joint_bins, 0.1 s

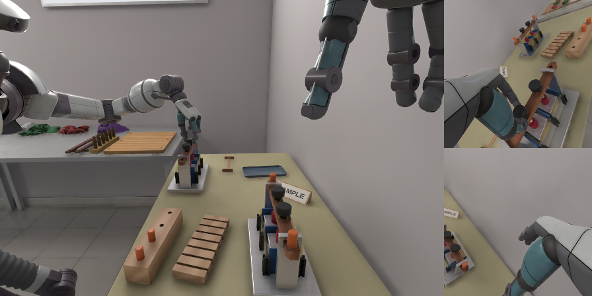R joints 23 110 19 91 106 -64 8, 680 -612 430, 0 0 -100, 100 0 0, 119, tips 21 -14 152, 30 130 154, 6 130 155. L joints 88 55 -49 114 85 -73 -9, 678 176 172, 0 0 -100, -50 87 0, 14, tips 25 -35 153, 24 -82 155, 9 -56 79. Torso joints 404. Base. Camera 446 -784 461, 35 88 -32, 93 -37 -2

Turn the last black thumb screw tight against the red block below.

128 128 128 128 128 128 128 255 128 128 128 128 128 128 128 128 128 128 127 129 125 135 125 115 0 128 128 128 128 128 128 128 128 128 128 128 128 128
